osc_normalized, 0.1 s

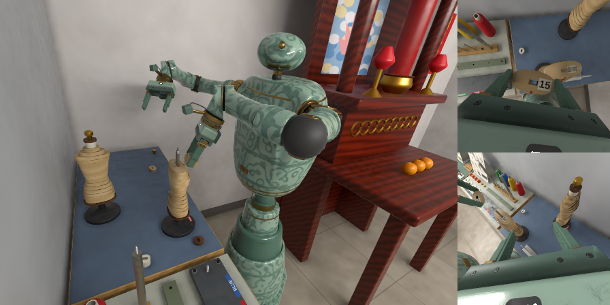R 448 -251 1232, 49 58 -65, 76 -65 0, 76. L 429 80 1157, 43 -14 -89, -38 -93 -4, 83. Base. Camera 696 691 1485, -51 -76 -42, -85 52 8

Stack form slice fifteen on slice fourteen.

[0.000, 0.000, 0.000, 0.000, 0.000, 0.000, -0.39, 0.006, -0.102, 0.053, -0.020, 0.008, 0.111, -0.44, 0.000, 0.000, 0.000]
